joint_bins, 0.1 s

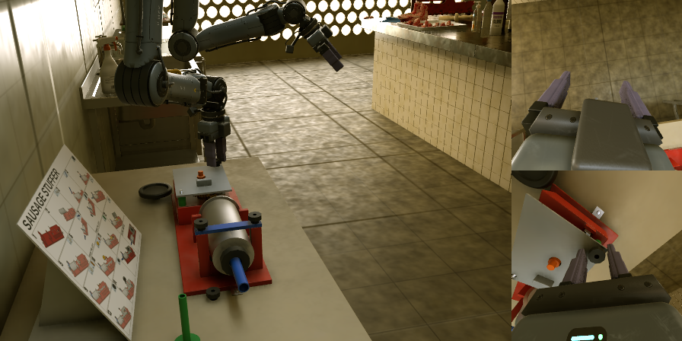R joints -7 19 -77 100 18 -80 88, 100 7 120, 0 0 -100, 47 88 0, 39. L joints -15 7 0 125 -2 -70 3, 466 275 347, 64 6 -77, -3 -99 -10, 94. Torso joints 726. Base. Camera 320 -1405 643, -7 93 -37, 100 6 -4

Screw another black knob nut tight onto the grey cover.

132 130 127 129 109 128 106 105 128 128 128 128 128 128 128 255 128 128 128 128
